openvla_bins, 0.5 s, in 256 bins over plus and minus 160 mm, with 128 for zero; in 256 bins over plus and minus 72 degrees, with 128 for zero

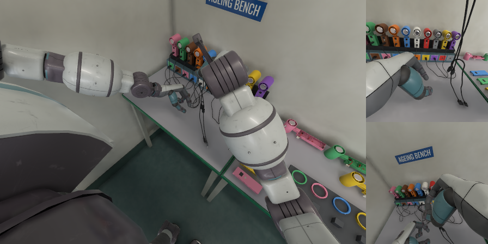R 78 -196 593, -44 -6 90, 78 -52 35, 0, tips 24 45 133, 29 60 134, 9 56 79. L 15 -77 800, 52 71 47, -55 70 -45, 11, tips 21 -36 153, 23 -81 154, 9 -54 93. Base. Camera 743, 0 -57 -82

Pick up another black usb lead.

128 128 128 128 128 128 0 128 128 128 128 128 128 128 128 128 143 152 120 117 137 114 25 128 128 128 128 128 128 128 128 128 128 128 128
